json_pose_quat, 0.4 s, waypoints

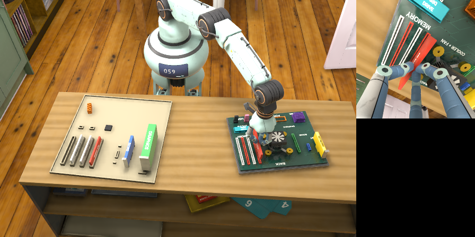R 581 382 83, 0 0 -100, -17 99 0, 0, tips 0 -12 145, 3 4 145, -6 5 143. Base. Camera 1472 191 1176, -67 -9 -74, -9 100 -4
{"arm": {"position": [0.581, 0.382, 0.083], "rotation": [0.001, -0.084, 0.996, -0.001], "gripper": 0.000, "thumb": [0.000, -0.012, 0.145], "index": [0.003, 0.004, 0.145], "middle": [-0.006, 0.005, 0.143]}, "base": [0.000, 0.000, 0.000]}

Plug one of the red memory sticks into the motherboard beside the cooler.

{"arm": {"position": [0.580, 0.381, 0.076], "rotation": [-0.001, -0.084, 0.996, 0.000], "gripper": 0.056, "thumb": [0.000, 0.028, 0.112], "index": [-0.036, -0.021, 0.089], "middle": [0.033, -0.019, 0.093]}}
